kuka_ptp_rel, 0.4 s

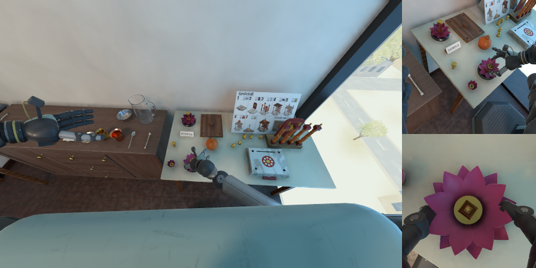R joints 4 18 -55 100 6 -56 115, 451 36 71, 51 29 -81, 48 -88 -1, 69, tips 0 -47 145, 23 98 133, 0 41 147, -23 98 134. L joints -38 62 60 122 -70 28 157, 424 370 463, 50 -69 -52, -75 -65 15, 126, tips 0 76 145, 23 -74 147, 0 -74 147, -23 -74 147. Torso joints 923. Base. Camera 124 0 838, 56 -2 -83, -3 -100 0

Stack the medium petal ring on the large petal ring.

R: PTP_REL {A1 -0.24, A2 -0.30, A3 1.14, A4 -0.30, A5 -2.03, A6 -0.06, A7 0.40}
R: GRIP(54.7)
